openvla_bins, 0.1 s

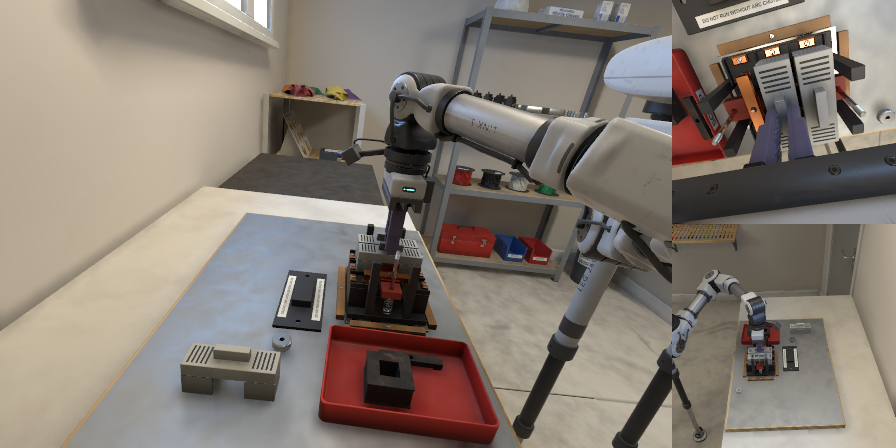R 91 30 569, -11 92 38, 3 -37 93, 9. Base. Camera 364, 10 -92 -38

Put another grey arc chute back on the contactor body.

128 128 128 128 128 128 57 128 128 128
